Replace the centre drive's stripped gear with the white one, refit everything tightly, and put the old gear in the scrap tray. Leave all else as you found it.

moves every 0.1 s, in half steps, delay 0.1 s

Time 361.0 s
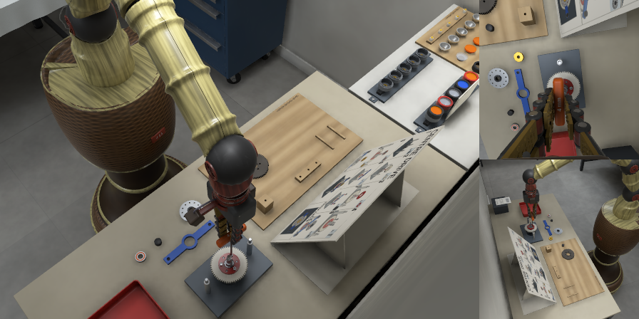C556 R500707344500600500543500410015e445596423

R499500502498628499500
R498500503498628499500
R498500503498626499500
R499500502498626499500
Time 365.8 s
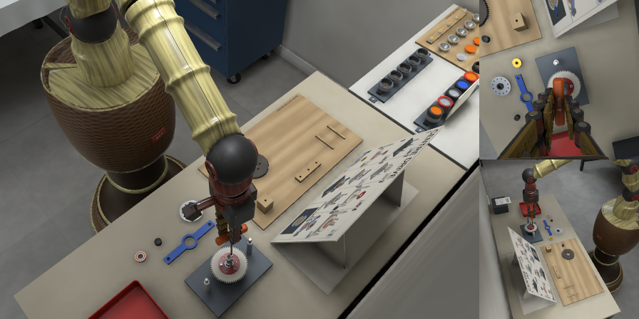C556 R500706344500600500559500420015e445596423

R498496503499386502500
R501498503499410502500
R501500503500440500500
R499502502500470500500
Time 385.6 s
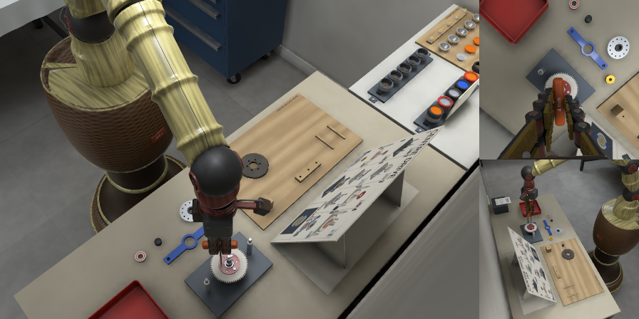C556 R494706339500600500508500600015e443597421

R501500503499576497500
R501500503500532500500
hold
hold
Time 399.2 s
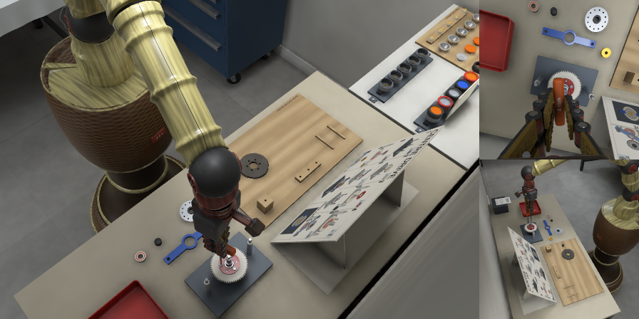C556 R494707339501600500555500584015e443597420

hold
R500500504500502500500
hold
hold
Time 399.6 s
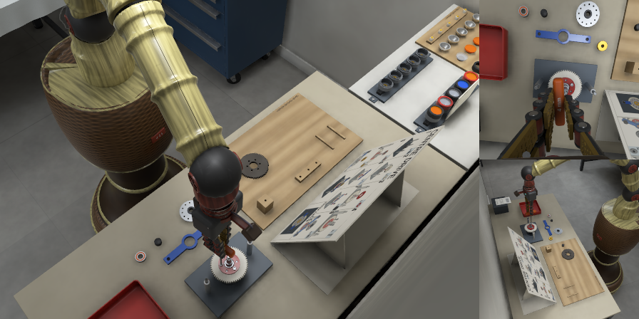C556 R494707339500600499560500580015e443597421

R498492503500490500500
R498484503500474500500
R500484504500440500500
R500488504500406500500
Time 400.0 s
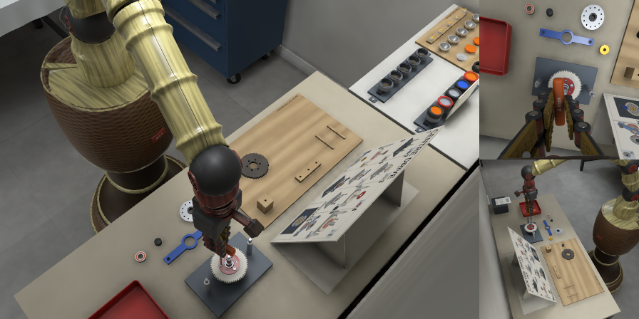C556 R494706339500600499550500587015e443596421

R500496504499386502500
R499496502499380502500
R498498503501380503500
R498496503502380501500
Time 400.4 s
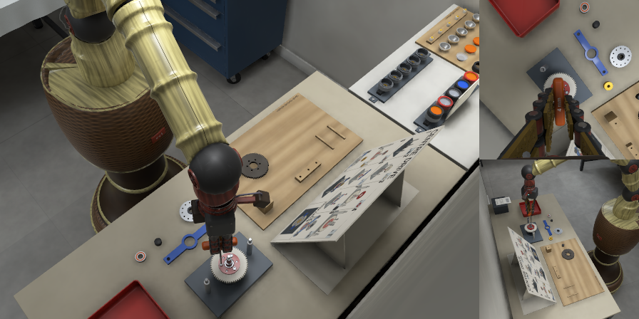C556 R494705339500600499472501596015e442596421

R498496503500380500500
R499496502500380500500
R500496504499382502500
R501496503499382502500
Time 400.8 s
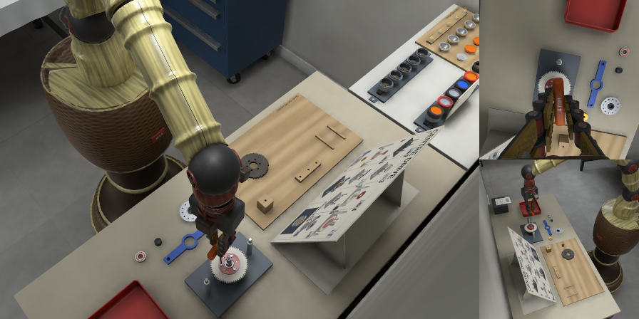C556 R494705339500600500410501543015e442596421

R501496503499380502500
R499498502502380501500
R498498503502380501500
R498498503500380500500
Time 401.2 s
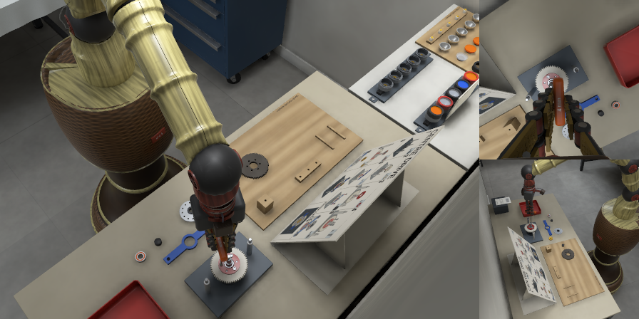C556 R494705339500600500412500452015e443596421

R498496503499380502500
R498496503499380502500
R501496503499380502500
R501496503500382500500
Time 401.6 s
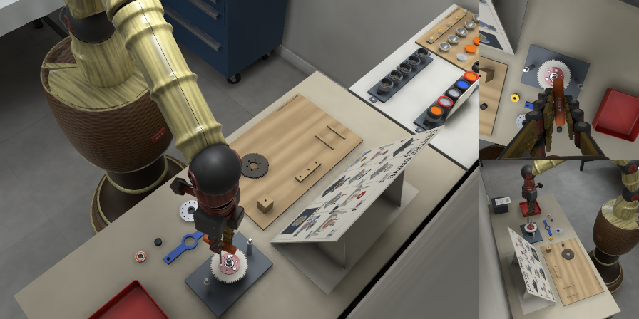C556 R494705339500600500468500405015e442596421

R501496503500382500500
R499496502500380500500
R499498502499380502500
R500498504499380502500
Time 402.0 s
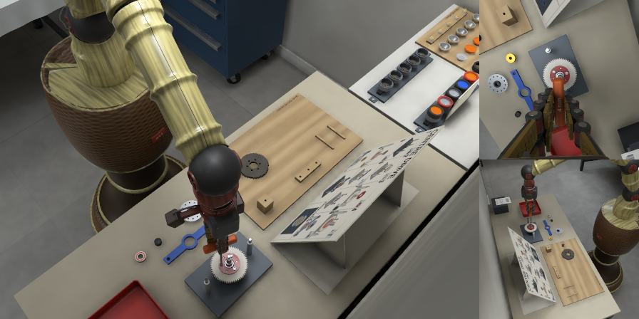C556 R494706338500600500559500419015e443596421

R500496504499380502500
R500496504500386500500
R498496503500410500500
R499500502500440500500
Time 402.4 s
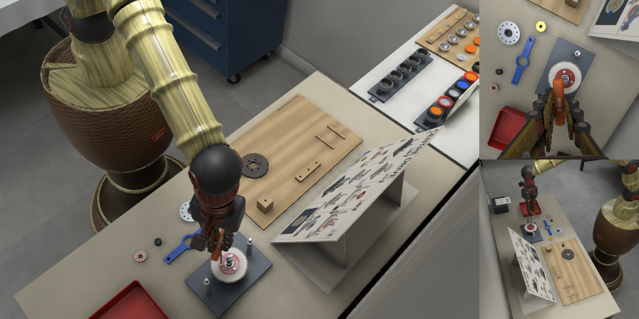C556 R494706339500600500597500477015e443596421

R499502502500470500500
R501506503
R500504504500498500500
hold
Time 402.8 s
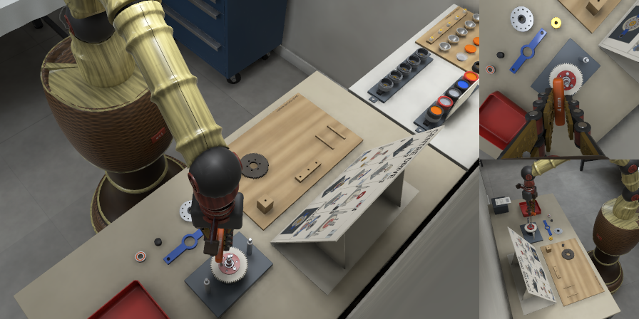C556 R494707338500600500600500496015e443597421

hold
R498500503500550500500
R498500503500598500500
R498500503501624498500
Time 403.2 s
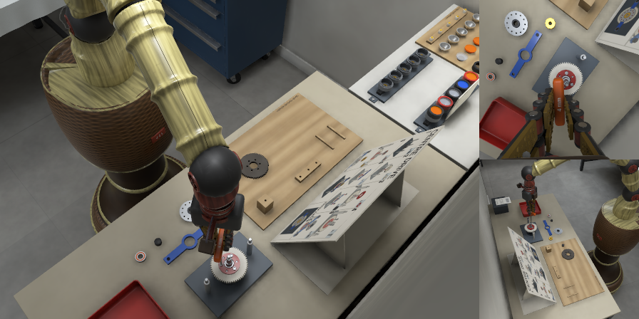C556 R494707339500600499597500475015e443597421

R498500503501626498500
R500500504501628498500
R501500503500628500500
R501500503500628500500
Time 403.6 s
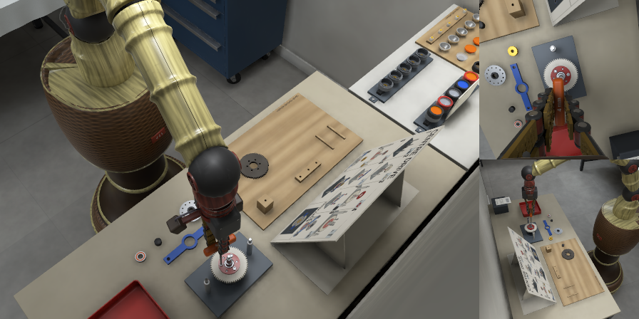C556 R494707339500600499543499410015e443597421

R498500503501628498500
R498500503499628497500
R498500503499628497500
R500500504498628499500
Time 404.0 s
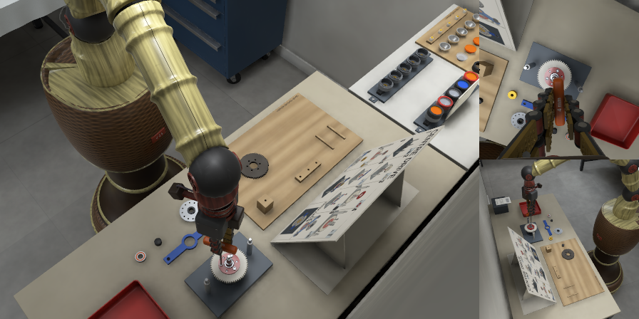C556 R494707339500600500447500415015e443597421

R500500504500628500500
R501500503500626500500
R498500503499626497500
R498500503499628497500
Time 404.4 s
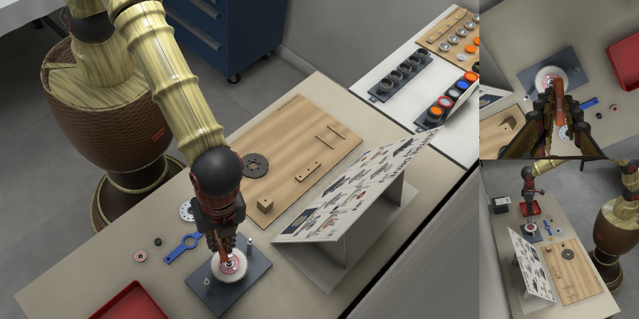C556 R494707339500600500401500487015e443597421

R498500503499628497500
R499500502500628500500
R501500503500628500500
R500500504498628499500
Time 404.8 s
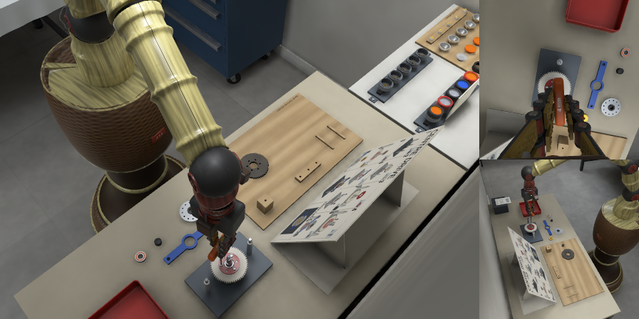C556 R494707339500600500428500569015e443597420

R498500503498626499500
R498500503499626497500
R499500502501628498500
R501500503500628500500
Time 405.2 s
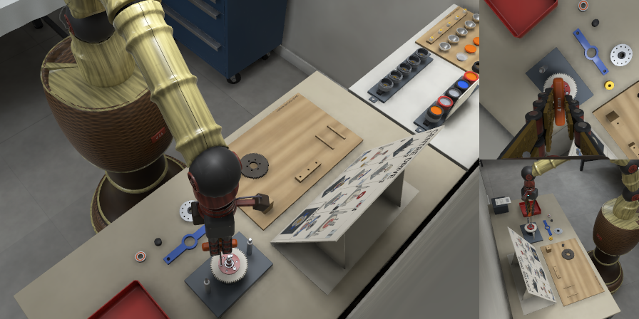C556 R494707339501600500496500600015e443597421

R500500504500620500500
R500500504498578499500
R498500503498534499500
hold
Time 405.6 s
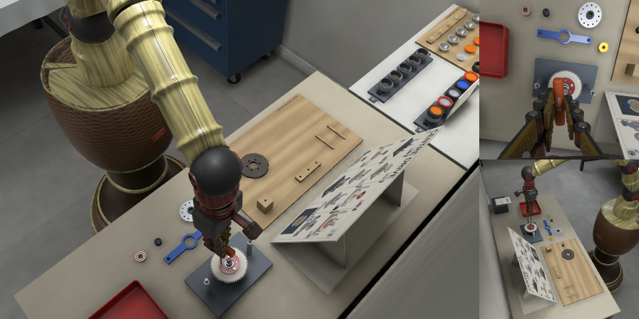C556 R494707339500600499559500581015e443597421

hold
R499490502500490500500
R498484503500474500500
R498484503500440500500
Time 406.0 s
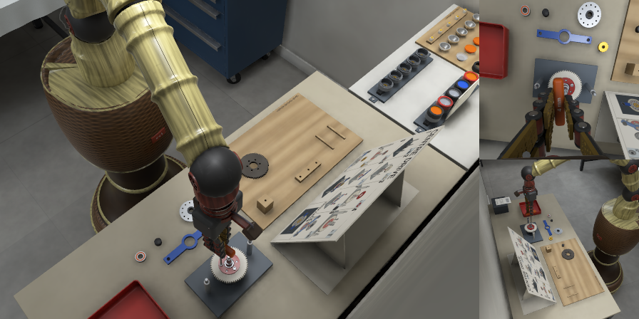C556 R494706339500600500556500583015e443597421

R500490504500406500500
R500494504499386502500
R500496504499380502500
R500498504499380502500
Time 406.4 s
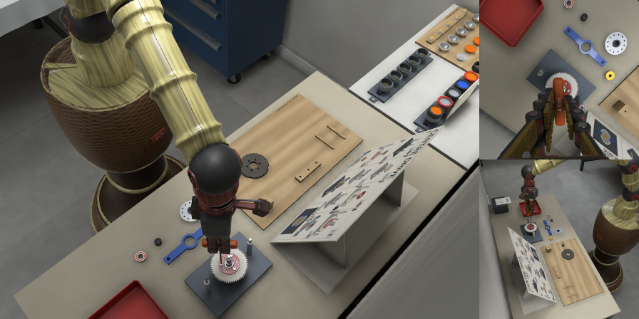C556 R494705339500600499494501600015e442596421

R498496503502380501500
R499496502502380501500
R499496502500380500500
R498498503499382502500
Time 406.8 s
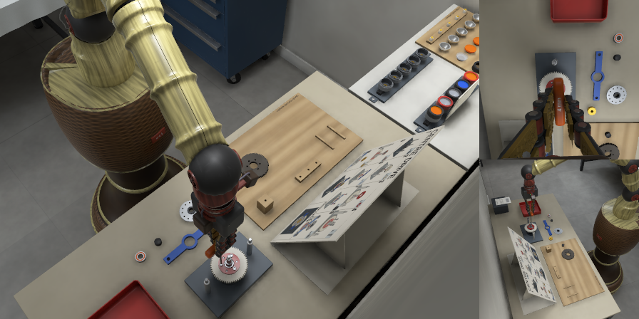C556 R494705339500600500421500561015e442596421

R498496503499382502500
R500496504499380502500
R501496503500380500500
R499498502502380501500
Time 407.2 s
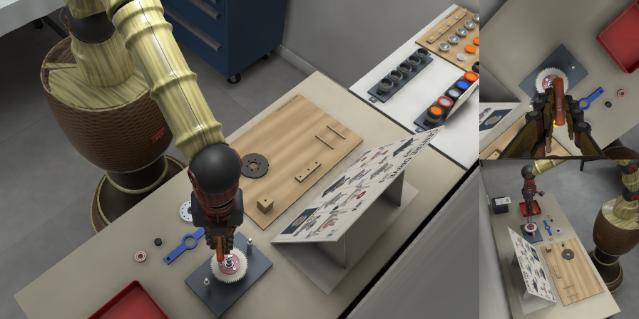C556 R494705339500600499402500481015e442596421

R499496502501380503500
R499496502499380502500
R500496504500380500500
R498498503500380500500
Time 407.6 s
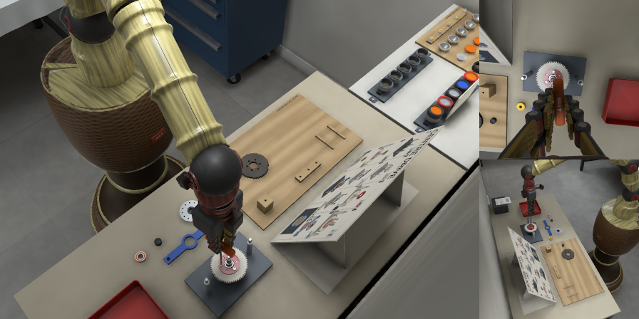C556 R494705338500600500449500414015e443596421

R498498503499380502500
R499496502499382502500
R501496503499382502500
R501496503500380500500
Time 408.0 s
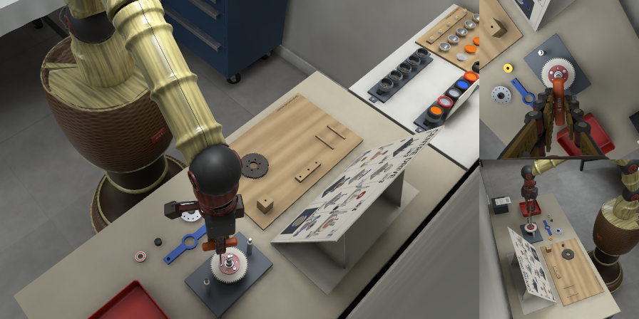C556 R494706338500600499530499405015e443596421

R500498504500380500500
R500496504500380500500
R500496504499386502500
R501496503499410502500
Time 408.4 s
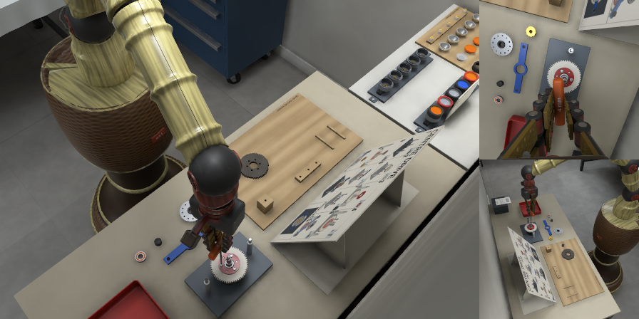C556 R494706339500600499595500468015e443596421

R499498502500440500500
R499502502500470500500
R498506503
R500504504500498500500
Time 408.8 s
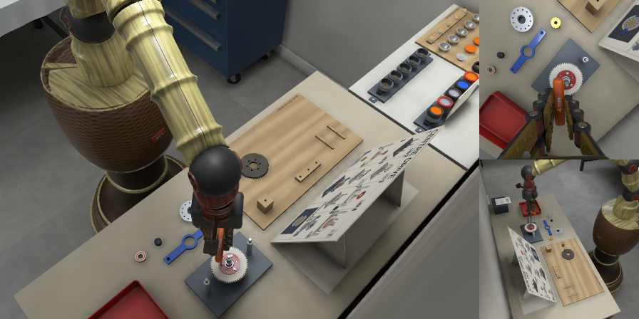C556 R494706339500600500600500496015e443596421

hold
hold
R498500503500550500500
R498500503500598500500
R498500503499624497500
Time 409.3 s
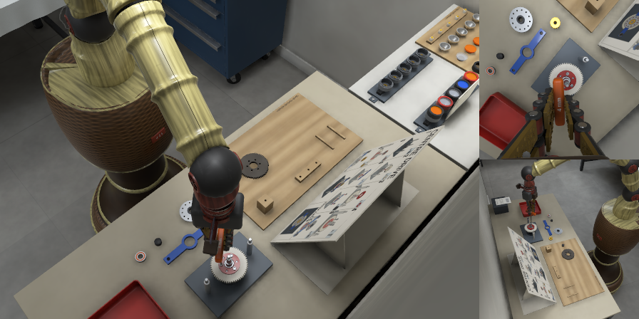C556 R494707339500600499599500485015e443597421

R498500503499626497500
R499500502501628498500
R499500502501628498500
R501500503500626500500
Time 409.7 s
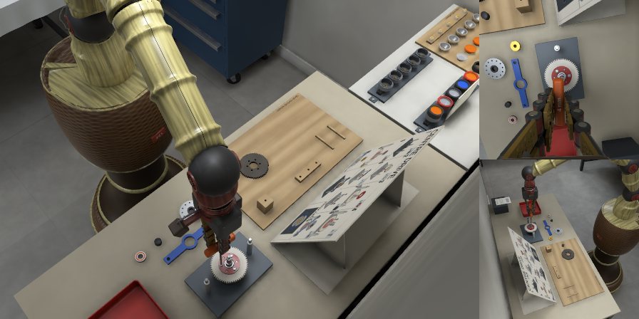C556 R494707339501600499552499415015e443597421

R500500504498626499500
R498500503498626499500
R498500503499628497500
R499500502501628498500
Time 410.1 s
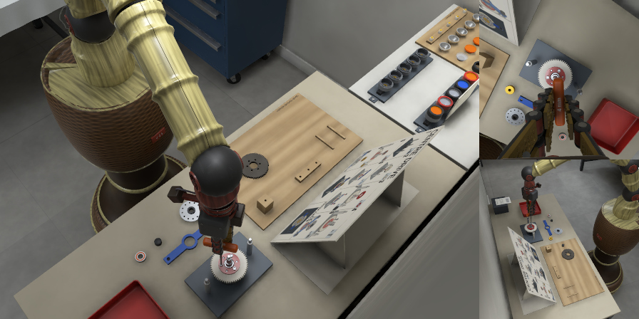C556 R494707339500600499457499410015e443597421

R499500502501628498500
R499500502499626497500
R498500503498626499500
R498500503498628499500
